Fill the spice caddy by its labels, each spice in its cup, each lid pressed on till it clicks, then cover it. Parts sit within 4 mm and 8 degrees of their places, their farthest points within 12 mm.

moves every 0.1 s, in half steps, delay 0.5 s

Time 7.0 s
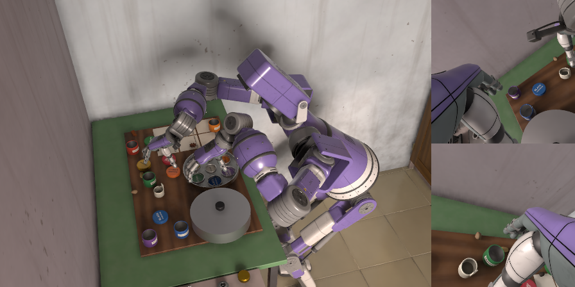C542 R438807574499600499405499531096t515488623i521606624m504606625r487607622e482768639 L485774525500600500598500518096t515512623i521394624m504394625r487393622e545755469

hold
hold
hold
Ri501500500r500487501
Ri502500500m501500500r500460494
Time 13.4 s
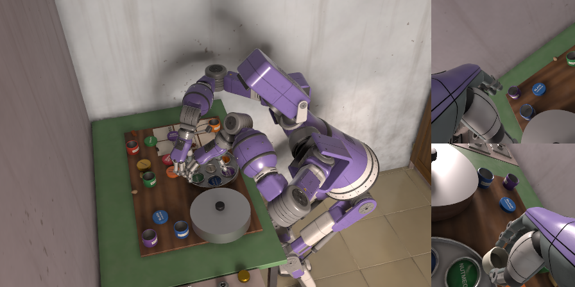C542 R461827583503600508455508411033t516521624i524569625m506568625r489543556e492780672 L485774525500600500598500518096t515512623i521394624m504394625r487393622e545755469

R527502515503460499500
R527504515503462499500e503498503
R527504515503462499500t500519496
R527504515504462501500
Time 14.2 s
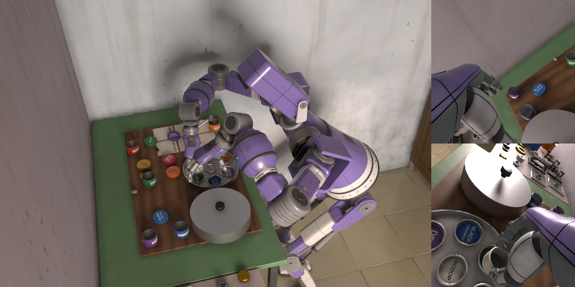C542 R472827589499599511510512401033t516521624i524569625m506568625r489543556e495782675 L485774525500600500598500518096t515512623i521394624m504394625r487393622e545755469

R527508515502462501500
R523508514502466501500
R522508511502470501500
R516506509502478501500e498494499
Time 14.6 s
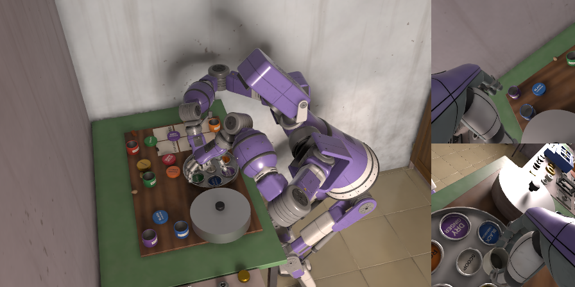C542 R478828592495599512539513409033t515521624i524568625m506568625r489543556e495783675 L485774525500600500598500518096t515512623i521394624m504394625r487393622e545755469

R511504506502486501500e499494502
R505502504
hold
hold
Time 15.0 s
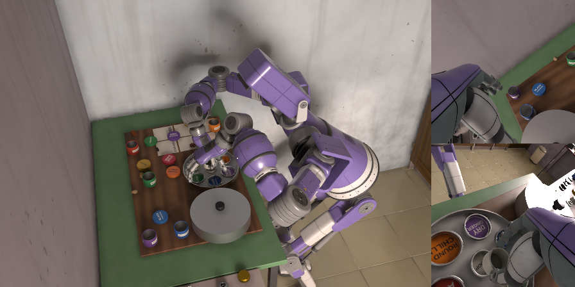C542 R483830595491599511561515422033t515521624i524568625m506568625r489543556e495785675 L485774525500600500598500518096t515512623i521394624m504394625r487393622e545755469

hold
R498512499500498500500
R497524501t502520496
R497524501
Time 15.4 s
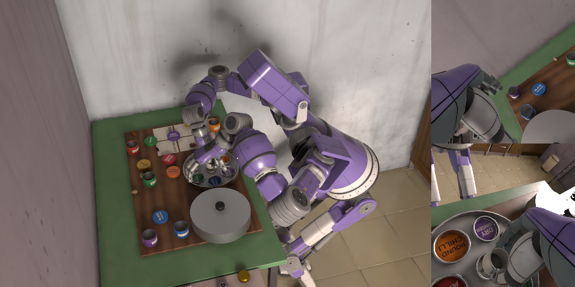C542 R485831596490599512565516426033t515521624i524568625m506568625r489543556e495784675 L485774525500600500598500518096t515512623i521394624m504394625r487393622e545755469

R500516500
R503512497498500499500
R504508495497500497500
R500506500492500493500
R497506503487500487500
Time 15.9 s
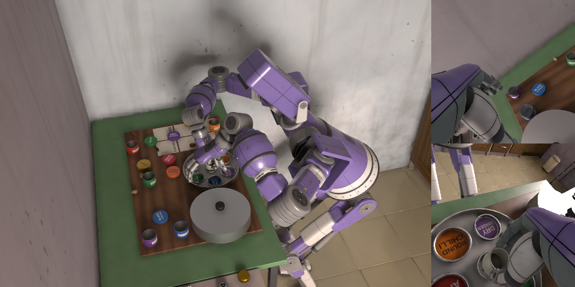C542 R484834596489599512566516427033t515521624i524568625m506568625r489543556e495786675 L485774525500600500598500518096t515512623i521394624m504394625r487393622e545755469

R496506505485500487500
R494506504487500489500
R497506503492500493500
hold
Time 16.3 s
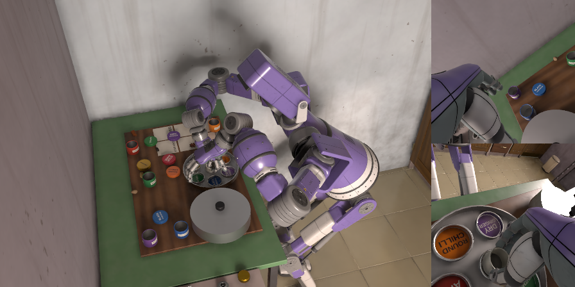C542 R485836596492599509566512426033t516520625i524568625m506567625r489543556e495787676 L485774525500600500598500518096t515512623i521394624m504394625r487393622e545755469

hold
R501502498
R503500497
R504500495
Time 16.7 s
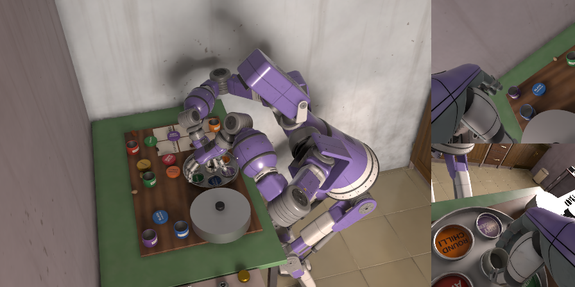C542 R484837597499600500567501426033t516520625i524568625m506567625r489543556e497790678 L485774525500600500598500518096t515512623i521394624m504394625r487393622e545755469

R504502493
R503504497t501520495i498492498m500493498
R499504502
hold
hold
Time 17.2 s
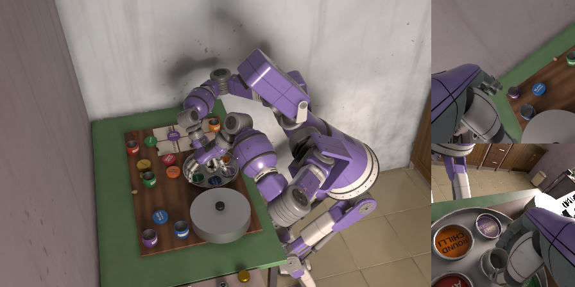C542 R484837597499600500567501426033t516520625i524568625m506567625r489543556e497790678 L485774525500600500598500518096t515512623i521394624m504394625r487393622e545755469

hold
Rt500510499i499495499m500496499
R499506502t500499500i500499500m500499500
Ri500501500m500501500
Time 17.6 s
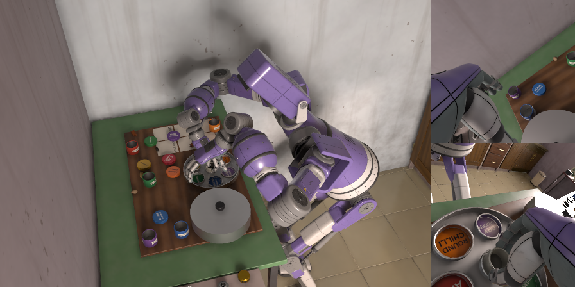C542 R484837596499600500567500426033t516520624i524568626m506568625r489543556e497790678 L485774525500600500598500518096t515512623i521394624m504394625r487393622e545755469

R499500502t500499500i500502500m500502500
R499482502501502498500t500499500i500503500m500502500
R498462506500504500500t500498500i500503500m500503500
R494444519500512500500t500493500i500509500m500510500r500499504e511468518
R489434532500520500500t500489500i500513500m500515500r501498506
R485444546500528500500t500485500i500516500m500517500r501498507
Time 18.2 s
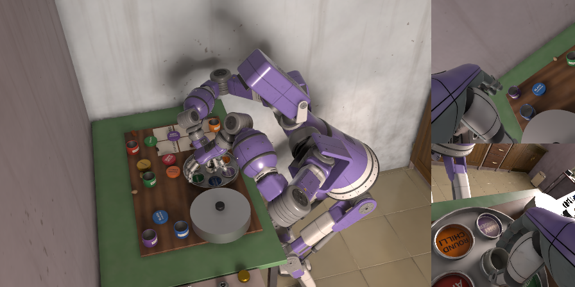C542 R484837597500600500567500426037t516518625i524570626m506569626r489543556e497790678 L485774525500600500598500518096t515512623i521394624m504394625r487393622e545755469

R480458554500536500500t500485500i500516500m500516500r500499505
R479478558500538500500t500491500r500500504
R481492557500536500500m500505499r500500502
R481500557500536500500
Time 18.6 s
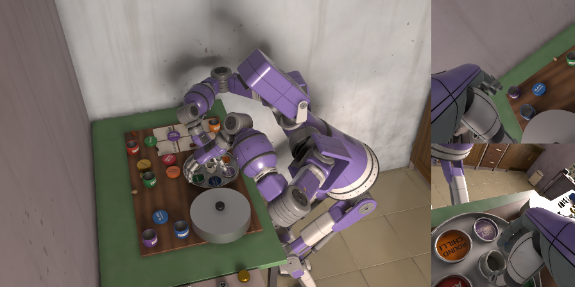C542 R483828599500600500562500422048t516513625i524577626m506577626r489542558e500785682 L485774525500600500598500518096t515512623i521394624m504394625r487393622e545755469

R481500559500538500500
R481500559500538500500
R481502559500536500500
R479502556500536500500
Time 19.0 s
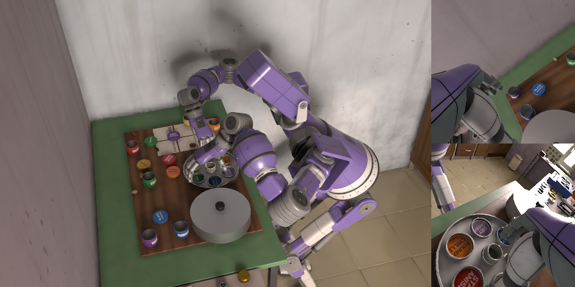C542 R479821611500600500540500409082t515498625i524595626m506595626r490541565e510782692 L485774525500600500598500518096t515512623i521394624m504394625r487393622e545755469

R479500558500538500500
R481500557500536500500
R481500559500538500500
R481500559500538500500
